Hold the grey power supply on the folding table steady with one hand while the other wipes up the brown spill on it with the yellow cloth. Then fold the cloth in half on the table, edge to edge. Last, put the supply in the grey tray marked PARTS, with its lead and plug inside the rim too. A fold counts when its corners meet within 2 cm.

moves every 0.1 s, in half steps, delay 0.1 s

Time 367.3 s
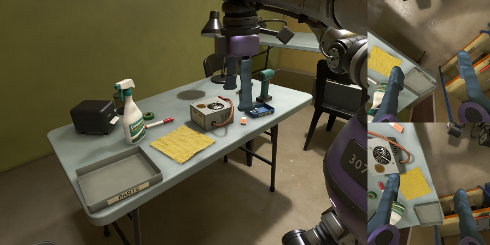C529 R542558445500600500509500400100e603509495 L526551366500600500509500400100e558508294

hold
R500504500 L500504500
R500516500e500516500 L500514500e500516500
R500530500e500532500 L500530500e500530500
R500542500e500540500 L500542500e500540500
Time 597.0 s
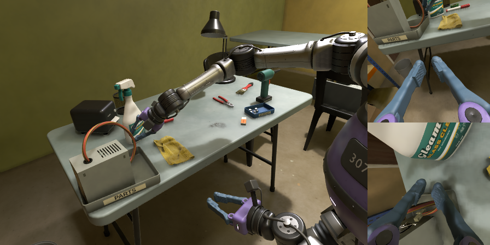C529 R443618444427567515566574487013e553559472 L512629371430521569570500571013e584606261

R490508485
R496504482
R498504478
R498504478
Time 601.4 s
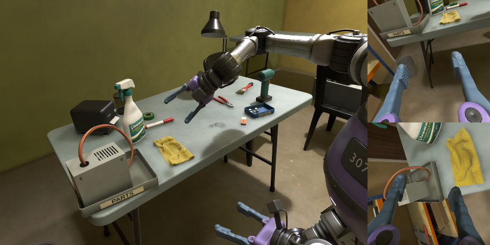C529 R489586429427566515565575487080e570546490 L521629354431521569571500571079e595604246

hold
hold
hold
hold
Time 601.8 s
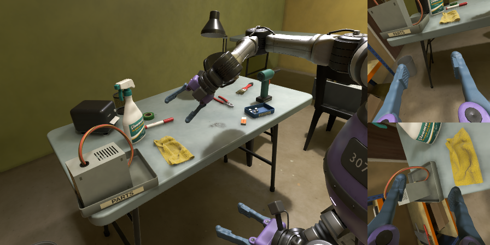C529 R489586429427567515565575487080e570546490 L521629354431521569571500570079e595604246

R500500500
hold
hold
hold
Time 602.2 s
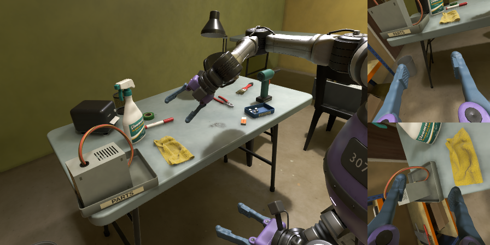C529 R489586429427567515565575487080e570546490 L521629354431521569571500570079e595604246

hold
hold
hold
hold
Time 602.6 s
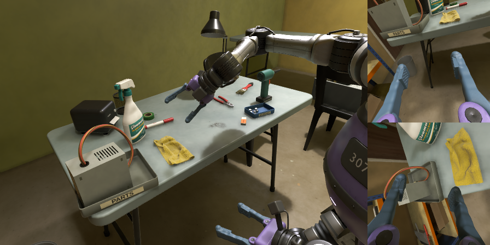C529 R489586429427567515565575487080e570546490 L521629354431521569571500570079e595604246

hold
hold
hold
hold
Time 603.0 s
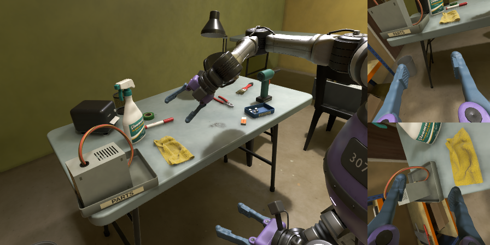C529 R489586429427567515565575487080e570546490 L521629354431521569571500570079e595604246

done
